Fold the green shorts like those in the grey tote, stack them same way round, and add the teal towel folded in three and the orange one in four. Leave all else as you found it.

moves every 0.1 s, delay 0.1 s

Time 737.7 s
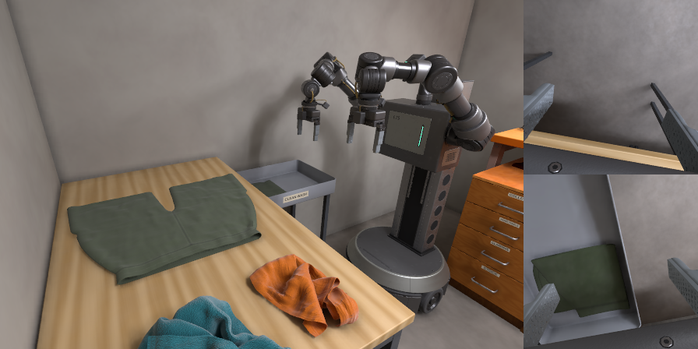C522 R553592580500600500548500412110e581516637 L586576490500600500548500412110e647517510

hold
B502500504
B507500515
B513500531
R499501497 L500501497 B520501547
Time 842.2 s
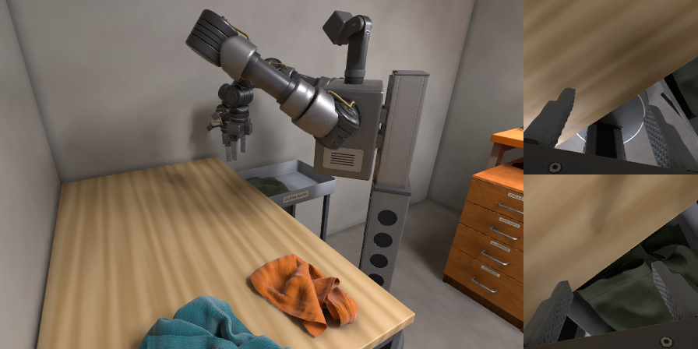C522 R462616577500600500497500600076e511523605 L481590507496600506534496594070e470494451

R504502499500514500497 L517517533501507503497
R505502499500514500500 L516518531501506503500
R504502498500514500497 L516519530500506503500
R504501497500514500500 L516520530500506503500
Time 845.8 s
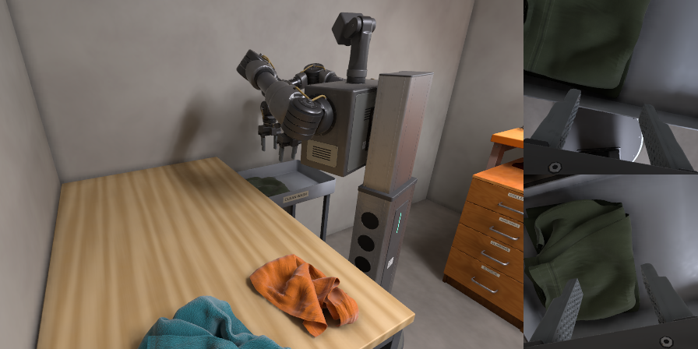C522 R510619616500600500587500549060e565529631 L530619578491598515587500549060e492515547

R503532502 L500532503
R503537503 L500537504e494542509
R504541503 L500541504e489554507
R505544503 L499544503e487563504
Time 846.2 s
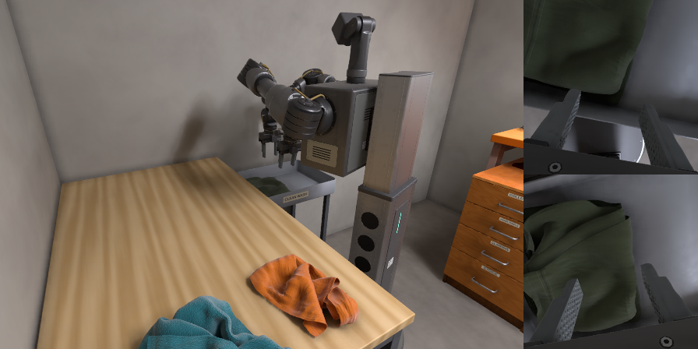C522 R511630617500600500587500549060e564536632 L530630580492599515587500549060e491524549

R504545503 L498545503e492558502
R505545503 L500545503e497551500
R505543502 L500543504e499547498
R504539502 L500539504501501500500e501542497
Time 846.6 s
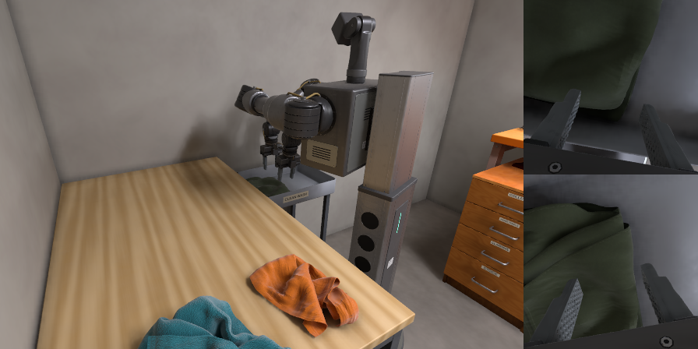C522 R513650618501600500587499549060e563551632 L530650581492599515587500549060e488552550

R503534502 L500535503e501535496
R502528501 L500528502e501528496
R502516501 L500516501e501517497
Le499508498
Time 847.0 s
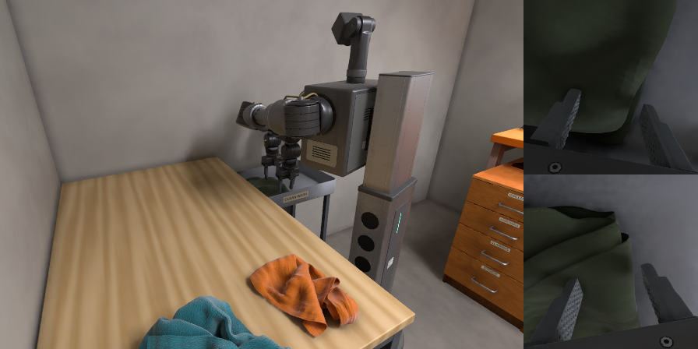C522 R514663619500600500587500549060e563559630 L529663582492598515588500548060e488564549

hold
R500500500500501500500
hold
hold
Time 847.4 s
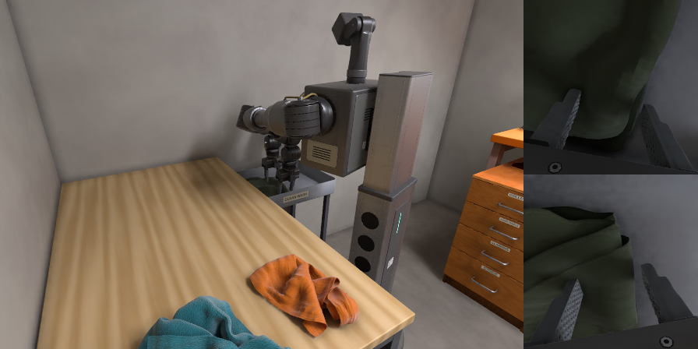C522 R515664619500600500588500548060e563559630 L529664582492598516588500548060e488564549

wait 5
R500501500 L500501500
L500502500
R500502500
R500502500 L500502500
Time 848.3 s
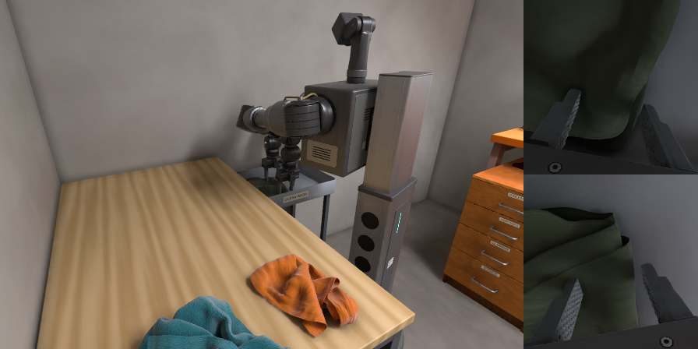C522 R515664619500600500588500548060e563559630 L529664582492598515588500548060e488564549

L500502500
R500502500 L500502500
R500502500 L500502500
R500503499
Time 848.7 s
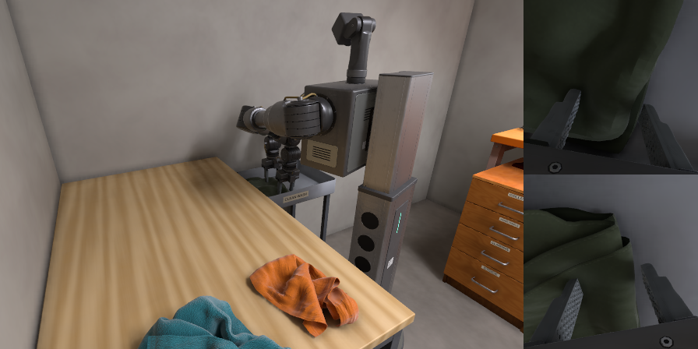C522 R515665619500600500588500548060e563560630 L529665582492598515588500548060e488565549

L500502500
R500502499500500500493 L499501500500500500493
R499501499 L499501499
R498501499500500500488 L498500498500500500487
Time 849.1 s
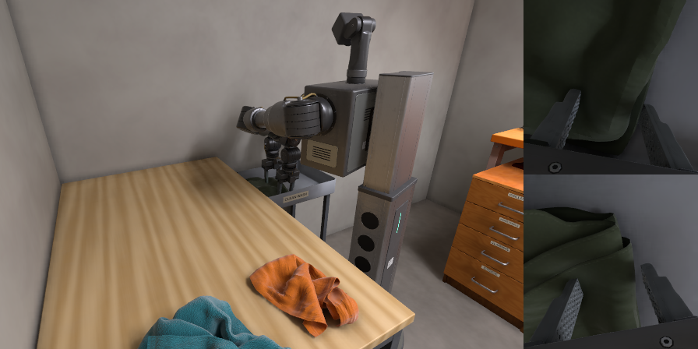C522 R515666619500600500588500548053e563561630 L529665582492598515588500548060e488565549

R498500499 L498500498
R498501499500500500494 L497500499500500500493
R498501498 L498501499
R498502498500500500493 L498501499500500500493
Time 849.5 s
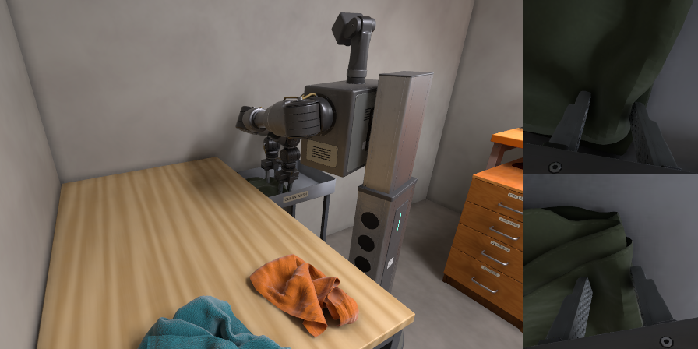C522 R514666619500600500588500548040e562561629 L528665582492598515588500548040e488565548

R497501498 L498501499
R497501499500500500493 L497501499500500500493
R497501499 L497501498
R498502498500500500493 L497501498500500500493
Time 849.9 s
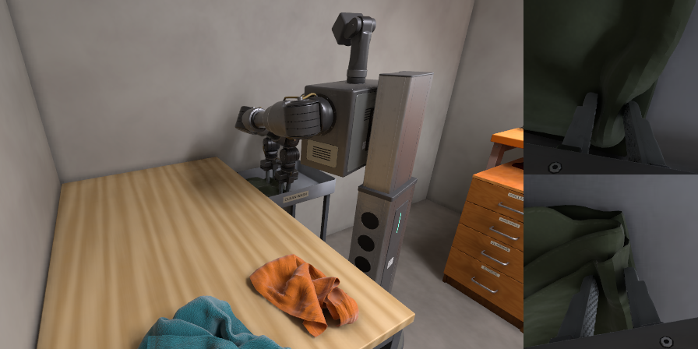C522 R513666618500600500588500548027e561561628 L528666581492598515588500548027e487565548

R498502498 L497501499
R497501498500500500492 L497502499500500500492
R497501499
R497502499500500500494 L498501498500500500494
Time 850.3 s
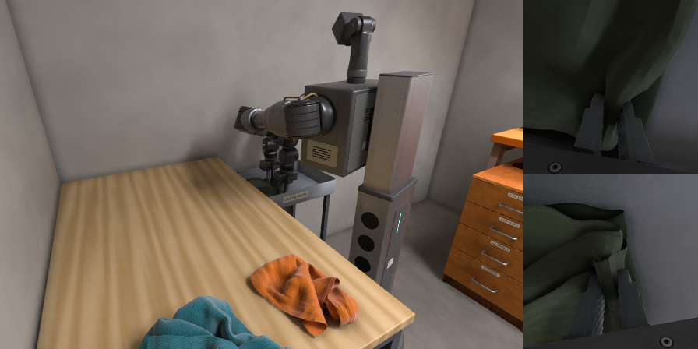C522 R512666617500600500588500548014e560562627 L526666581492598515588500548014e486565547

R497502499 L497501498
R497502498500500500495 L497502498500500500495
R497501498500500500495 L497502498499500500495
L497502498499500500495
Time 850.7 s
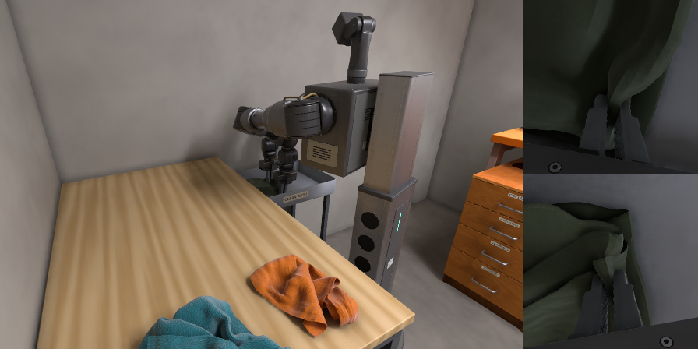C522 R511666617501600501588499548008e559562626 L526666580492598516588500548009e485565547

R498502499 L497501499500500500495
L498502500
R499502500
hold
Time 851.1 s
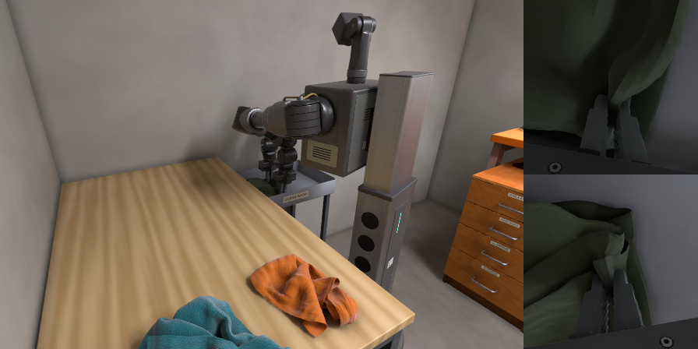C522 R511667617501600501588499548008e559562626 L525666580492598516588499548008e484565546

hold
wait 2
R497494499499500501500 L498495499
R495488499 L497488498
R494483498 L496484498499500501500
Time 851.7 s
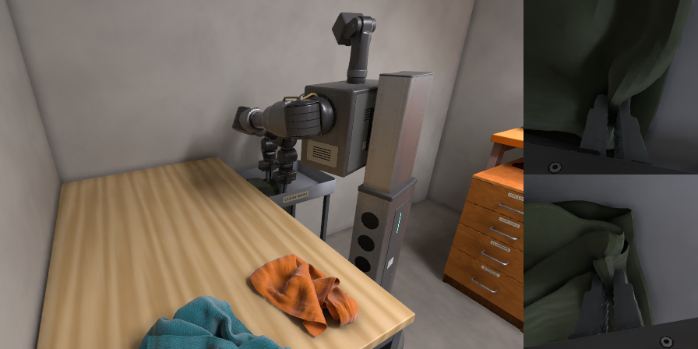C522 R510665617500600500588500548007e559560627 L525665580492598516587499548007e483564546

R495482498 L497483498
R495481498 L498482498
R495482498 L498482499
R495482498 L497483498
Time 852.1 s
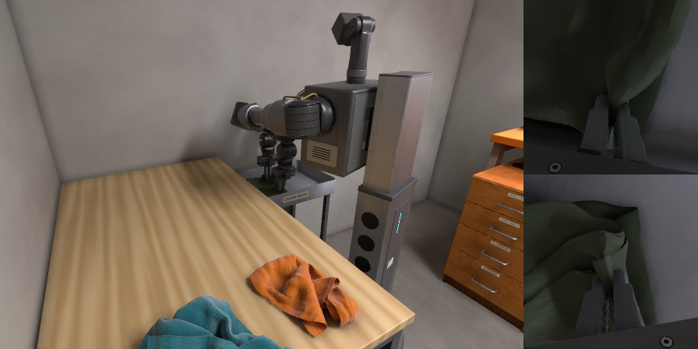C522 R508659616500600500588500548007e559557627 L524659579491598515588500548007e482560546

R495482498 L497483499
R495482498500499500500 L498482499
R495484498 L498484498
R497489499 L498490499
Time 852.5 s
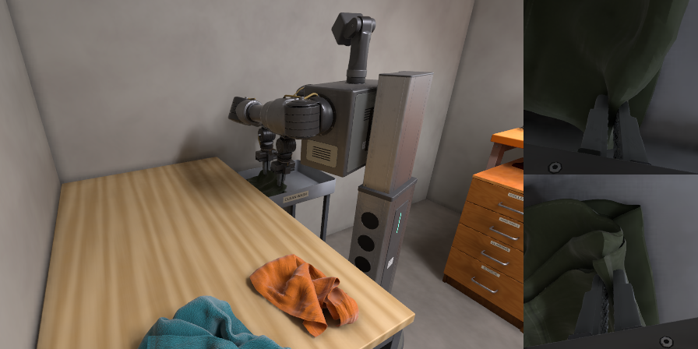C522 R506651615500600500587500549007e558551627 L523651579491598515587500549007e480553546

L500496500
L500499500
hold
hold
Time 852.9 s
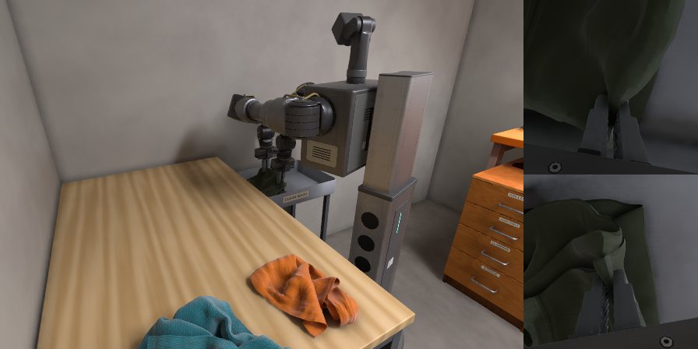C522 R505649615500600500587500549007e558550627 L522649579491599515587500548007e480553546

hold
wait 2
R495488497 L496488497
R489477493 L491477494
R484469491 L487469492
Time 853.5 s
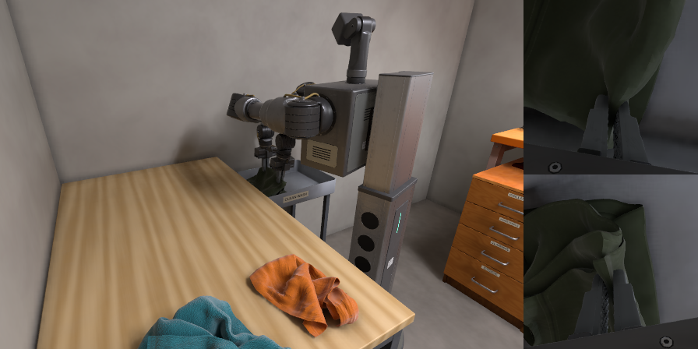C522 R503645614500600500587501549007e557548626 L521645578491598515587500548007e478549545

R485471490500501500500 L487470491
R485471492 L487471492e489469491
R486472492 L487472492e492461491
R485472492 L487472492e493462490
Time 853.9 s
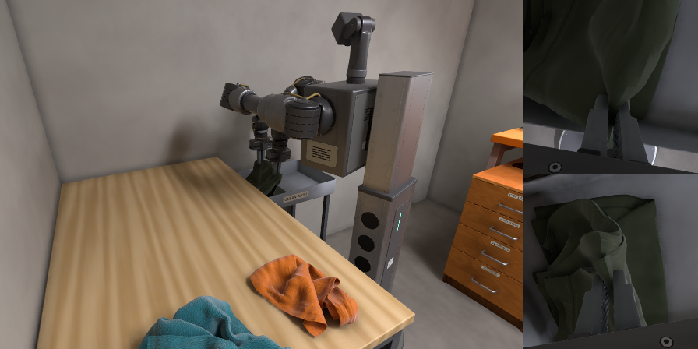C522 R497633611500600500588501548007e553541622 L515633574491598515587500548007e473537541

R485472491 L487472491
R485473491500500501500 L487473491500501501500
R484474491500500502500 L486473491499501502500
R484474491500500503500 L486473492
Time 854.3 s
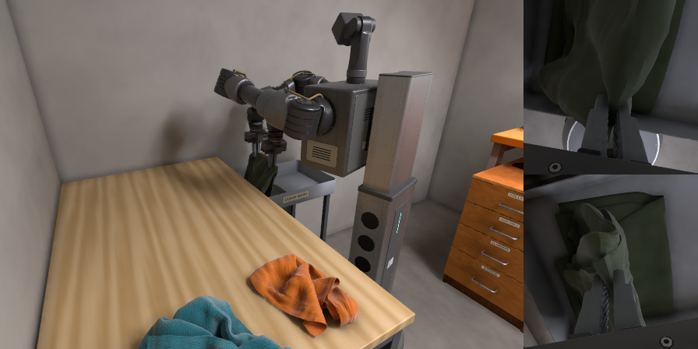C522 R491623607499600500588501548007e549534617 L510623571490598515588501548007e469526536

R484473491500500503500e495481489 L486473491498500502500
R484474491500500503500e495477487 L485474491499500503500
R483474491500500503500e494477485 L485475491499500503500e499470487
R484475491500500503500e495481486 L485475491499500503500e501466485
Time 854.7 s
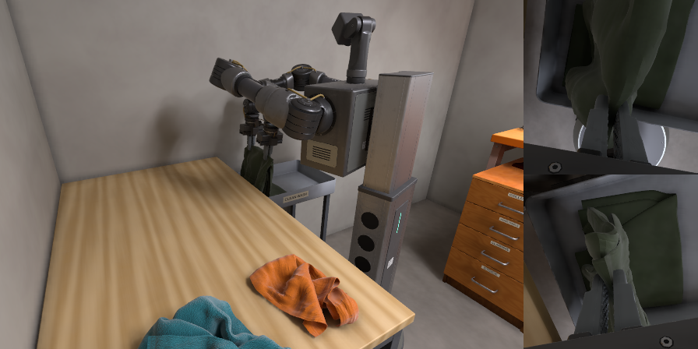C522 R485614604495600500588505548007e548529614 L505614568488598514588504548007e467520532

R484476491500500503500 L485475491498500502500e501468484
R484476491500501503500 L485476490498500502500
R484477491501500503500 L485477491499500502500
R490486494501500502500 L491486494499500502500
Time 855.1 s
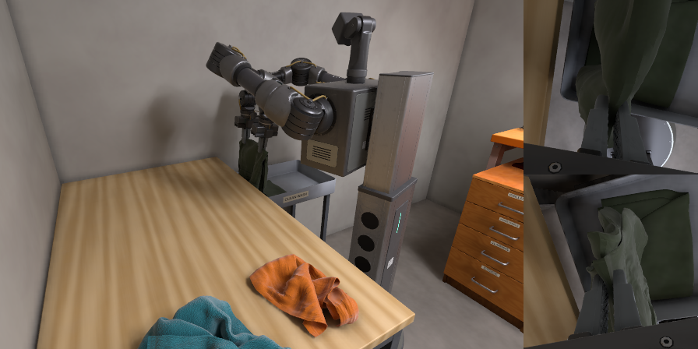C522 R478603600491600500588508548007e545521606 L498603564485598512588508548007e466506524

hold
R500499501 L500499500
hold
L500499500
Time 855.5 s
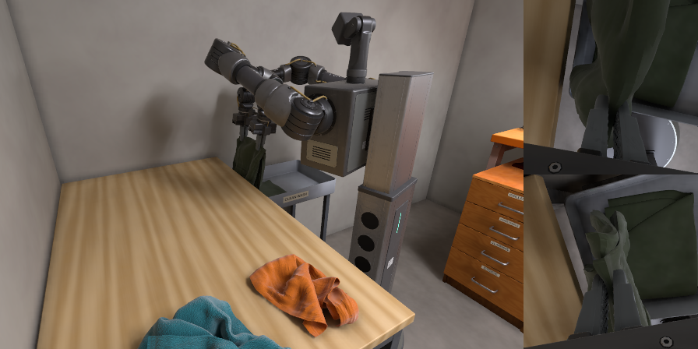C522 R477601600490599500587509548007e544520605 L497601564484598511587509548007e466505523

hold
hold
L501499500
hold
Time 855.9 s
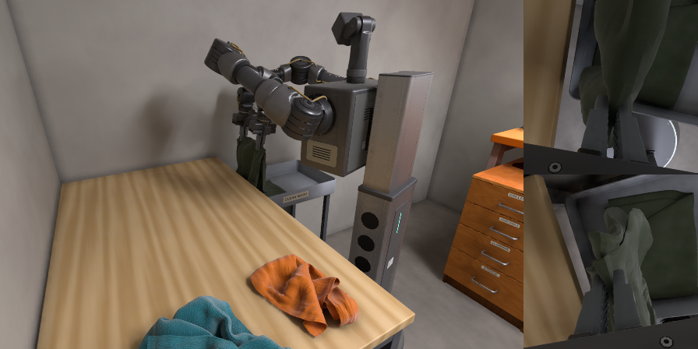C522 R477601600490599500587509548007e544520605 L497601563484598511587509548007e466505523

hold
L500499499
hold
hold
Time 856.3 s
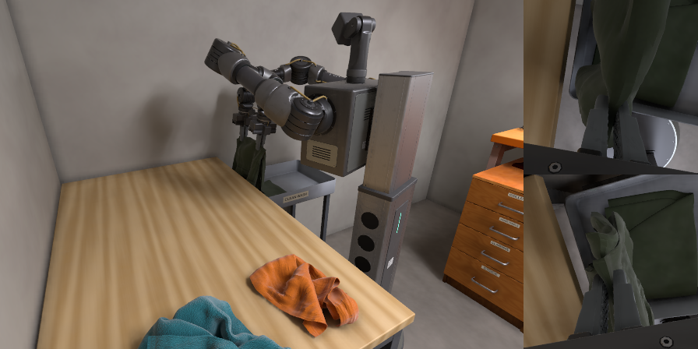C522 R477601600490599500587509548007e544520605 L497601563484598511587509548007e466505523

hold
hold
hold
hold
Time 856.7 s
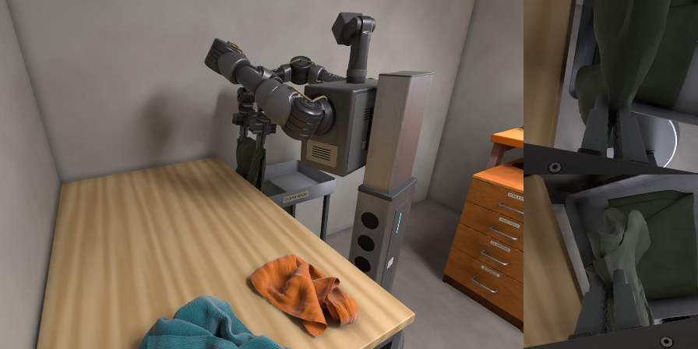C522 R477601600490599500587509548007e544520605 L497601563484598511587509548007e466505523

hold
hold
hold
hold
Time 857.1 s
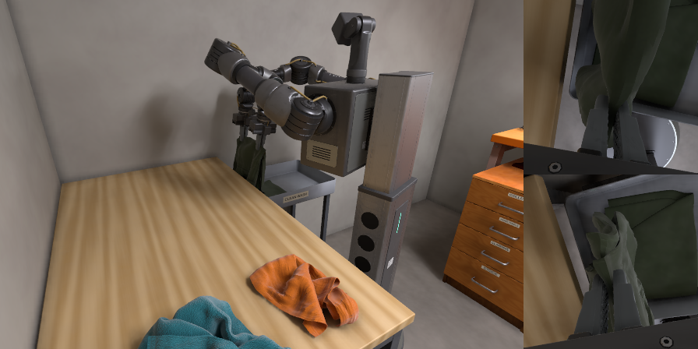C522 R477601600490599500587509548007e544520605 L497601563484598511587509548007e466505523

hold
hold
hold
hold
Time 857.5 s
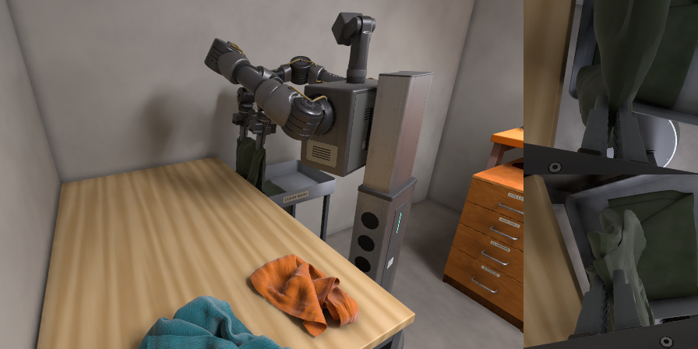C522 R477601600490599500587509548007e544520605 L497601563484598511587509548007e466505523

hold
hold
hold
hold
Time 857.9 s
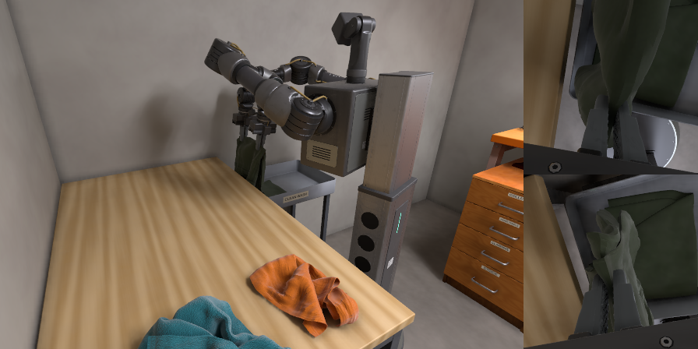C522 R477601600490599500587509548007e544520605 L497601563484598511587509548007e466505523

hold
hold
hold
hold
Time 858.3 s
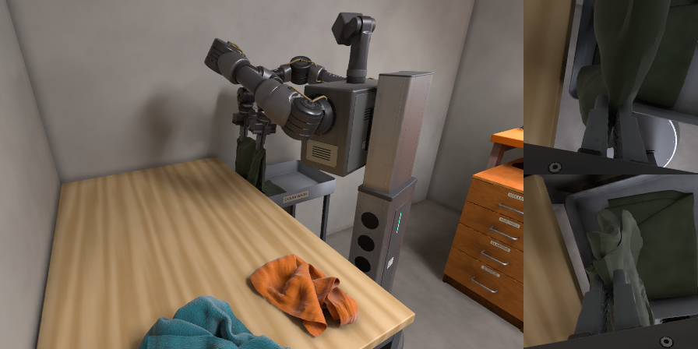C522 R477601600490599500587509548007e544520605 L497601563484598511587509548007e466505523

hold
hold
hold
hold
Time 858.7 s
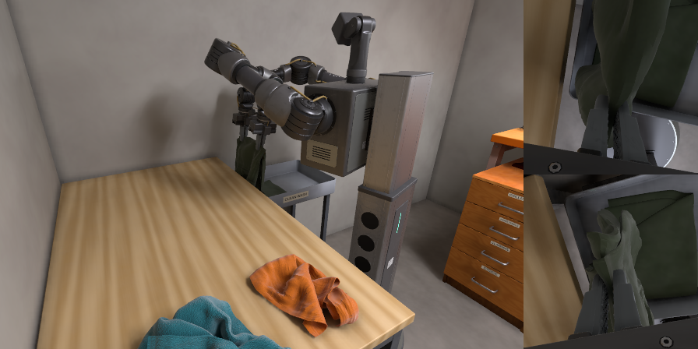C522 R477601600490599500587509548007e544520605 L497601563484598511587509548007e466505523

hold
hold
R490501493497500504500 L490501492498500504500
R479503486495500508500 L480503485496500508500e505491499
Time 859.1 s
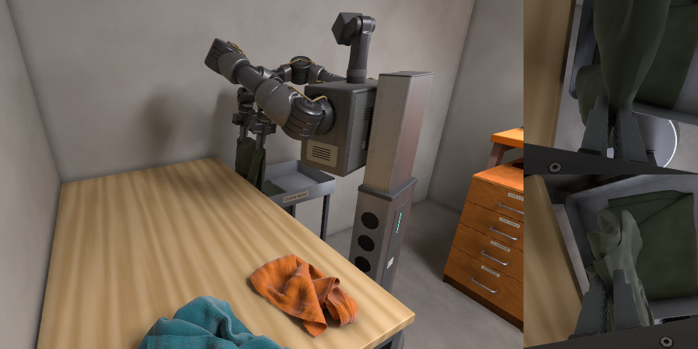C522 R476602599488599499587511548007e544521606 L496601562482598510587511548007e466505523

R475506483494500509500 L476505482495500510500e510486501
R477507484494500509500 L478507484495500510500e511490505
R481508488494500510500 L482509487495499510500e510498510
R485510490494500510500 L485511490495499509500e510504514
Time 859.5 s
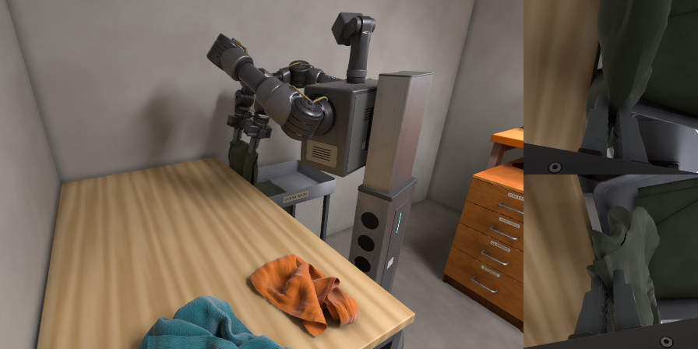C522 R467604593476597491585525546007e544526607 L487604556470595504585525547007e470502524

R490514494495500507500 L490514494496500507500
R493518496497500505500 L494518496497500505500
R495523497498500504500 L495523496498500504500
R496525497499500504500 L496524497498500504500
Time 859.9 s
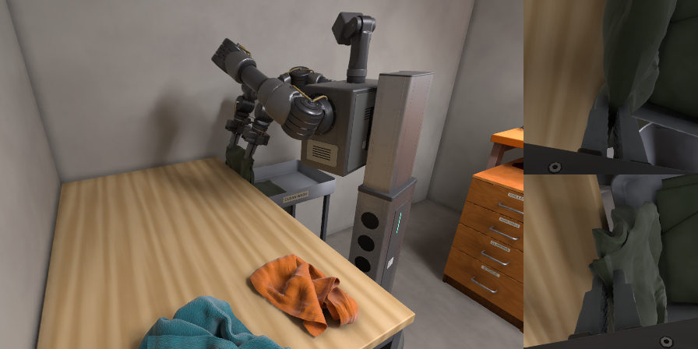C522 R463612591469594486583534545007e545533611 L483612554463593499582533546007e472507530

R497524498499500503500 L497524498
R499521499499500503500 L499521499499500503500
R503517502500500500500 L504517501500500501500
R508513505501500498500 L509512504501500498500
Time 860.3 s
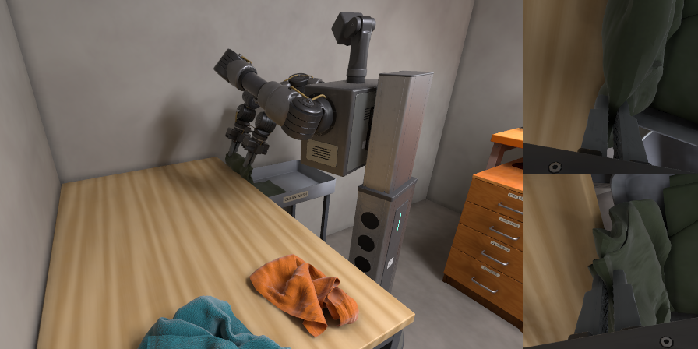C522 R463621591466593486582537545007e545539612 L483621554460592498581537545007e473515535

R515510508502500496500 L515509508502500496500
R520509511502500496500 L519508510503500496500
R522508512503500496500 L522509512503500496500
R522508513503500496500 L523508512502500496500
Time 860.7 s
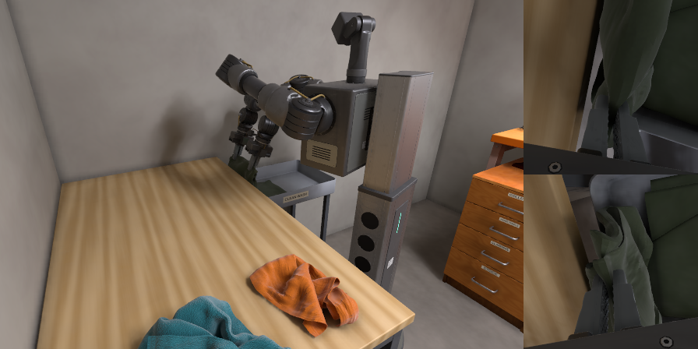C522 R469624594471595488583532545007e546540614 L489624557465593501583531546007e473518537

R520508512502500496500 L521507511502500496500
R519508511502500496500 L519507510502500496500
R518508510502500497500 L518508510502500496500e508506507
R517507510502500497500 L518507510502500497500
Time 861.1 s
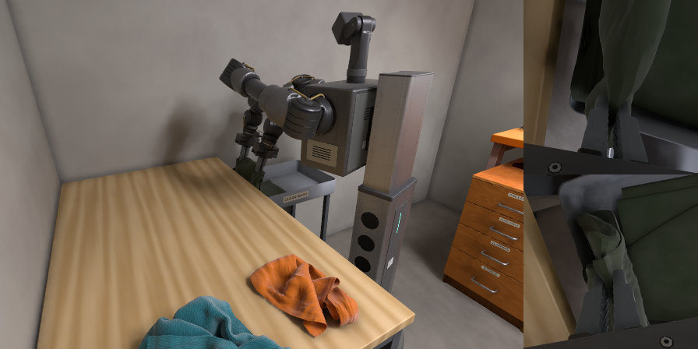C522 R477628599476597491585525546007e550540619 L498628562471596503585524547007e477522541

R518507510502500497500 L518507510502501497500
R518507510502500497500 L518507510502501497500
R518508510502500496500e506498506 L518509509502500497500e502514506
R517510509e505499505 L518509509502500497500e503515506
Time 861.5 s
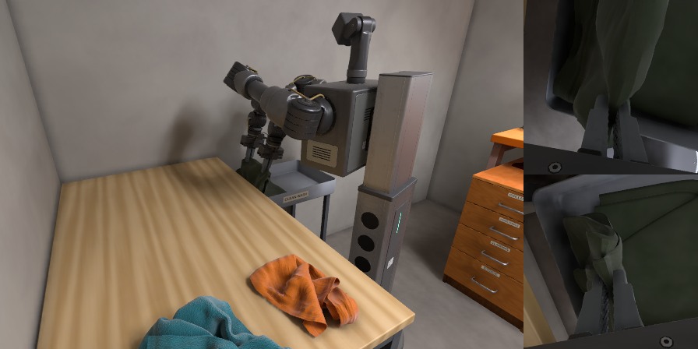C522 R485631603481598494586520547007e553540622 L505631566474597506586520547007e480526543

R518511510501500497500e507503507 L518511510502500497500
R519514510501500498500e509507509 L518513511502500498500
R519516511501500498500 L519516510501500498500
R519518511501500498500 L519518510501500498500
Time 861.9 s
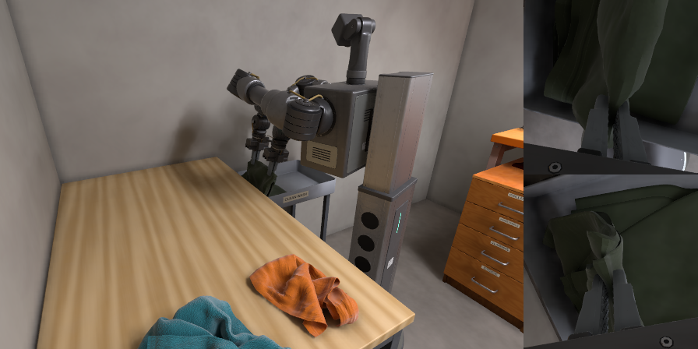C522 R492636607484599495587517547007e557542626 L512636570478597507586516548007e483532547

R518520510 L519520510
R517520509501500499500 L518520510502500499500
R517520510501500498500 L518520509502500498500
R517519510 L517518509e509522506
